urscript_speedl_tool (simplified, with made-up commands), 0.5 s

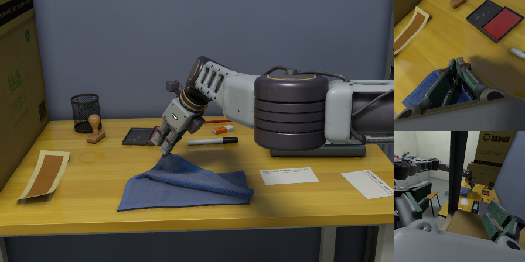R 711 215 1153, -95 17 -25, -22 17 96, 112. L -95 505 1160, -49 80 35, 57 -1 82, 3. Camera 580, -1 38 92, 100 3 0

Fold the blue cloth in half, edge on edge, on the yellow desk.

right: speedl(in_tool([0.000, -0.001, 0.002, 0.00, 0.00, 0.00]), a=5)
right: rq_move(0)
left: speedl(in_tool([0.020, -0.168, -0.086, 0.26, -0.01, -0.36]), a=5)
left: rq_move(255)
